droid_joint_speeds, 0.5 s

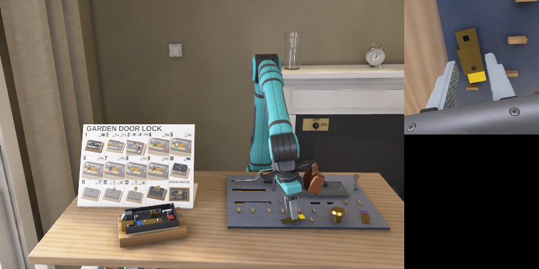R joints -2 9 102 10 70 -104, 727 55 48, -1 16 -99, -98 -21 -3, 34. Camera 1789 -126 681, -94 -9 -33, -8 100 -3

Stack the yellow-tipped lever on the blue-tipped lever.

[0.00, 0.01, 0.03, 0.00, -0.03, 0.00, 0.69]
